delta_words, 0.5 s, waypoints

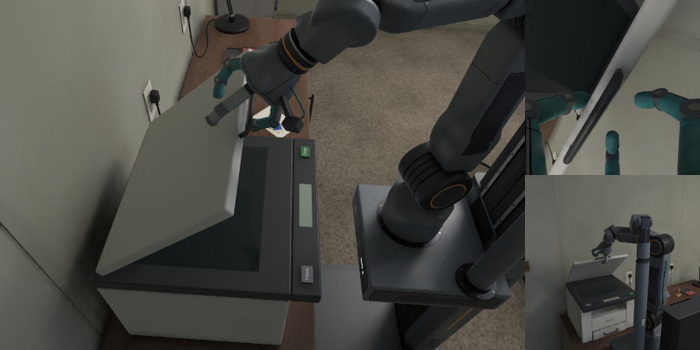R -53 424 488, -67 75 5, -74 -67 5, 59, tips 0 -37 139, 32 18 139, -33 19 139. Camera 960, 2 76 64, 100 -2 0

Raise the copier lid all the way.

R left 103 up 88 away 6 tipleft 7 close 15t500506498i500500500m500500500
